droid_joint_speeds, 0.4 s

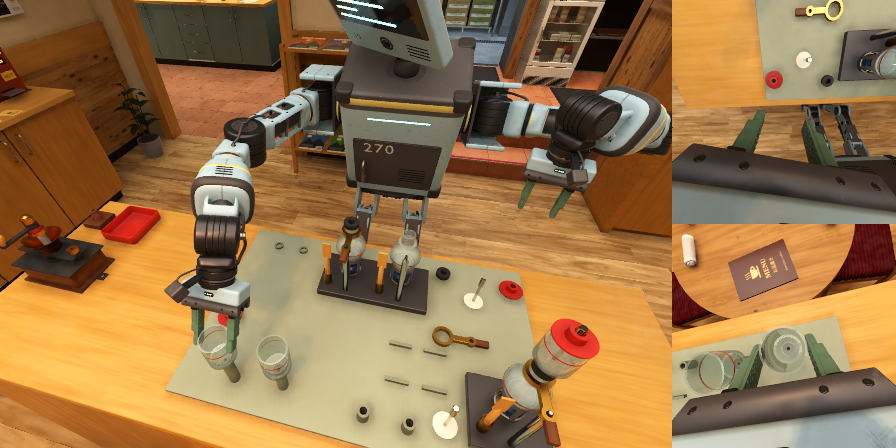R joints 115 21 -98 43 -95 60 -155, 772 -261 176, 51 0 -86, 0 -100 0, 57. L joints 130 70 -82 122 -71 107 -141, 372 332 290, 0 0 -100, -27 -96 0, 52. Torso joints 450. Base. Camera 1006 38 750, -71 -18 -68, -24 97 -1

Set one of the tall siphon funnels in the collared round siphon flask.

[0.21, -0.05, 0.08, -0.12, 0.08, 0.25, -0.12, 0.54, 0.00, 0.00, 0.00, 0.00, 0.00, 0.00, 0.00, 0.53, 0.000, 0.000, 0.000, 0.000]
